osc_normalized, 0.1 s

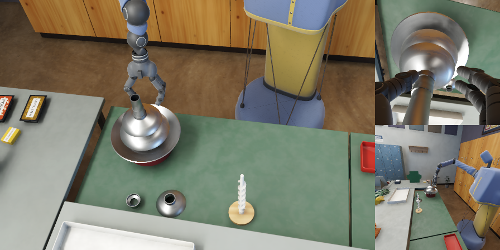R 828 -281 286, 25 12 -96, -44 90 0, 70, tips 0 -47 177, 15 45 178, -15 45 178. Base. Camera 1595 495 1560, -46 -36 -81, -50 86 -10

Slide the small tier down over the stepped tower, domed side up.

[-0.064, 0.126, -0.023, 0.000, 0.000, 0.000, 0.08, 0.000, 0.000, 0.000, 0.000, 0.000, 0.000, 0.000, 0.000, 0.000, 0.000, 0.000, 0.000]
